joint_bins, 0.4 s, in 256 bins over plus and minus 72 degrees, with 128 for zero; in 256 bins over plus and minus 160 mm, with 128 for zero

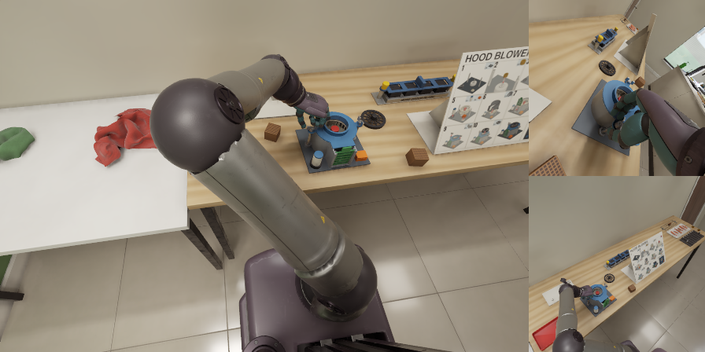R joints -54 42 -64 101 -4 55 90, 508 -59 100, 0 -6 -100, 2 -100 6, 23, tips 15 28 125, 24 65 125, 5 65 125, -10 40 66, -21 39 60. Torso joints 656. Base. Camera 11 146 646, 51 -7 -86, -13 -99 0

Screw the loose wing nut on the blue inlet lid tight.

127 127 127 127 127 130 127 62 128 128 128 128 128 128 128 128 128 128 128 128 128 128 128 128 128 128 128
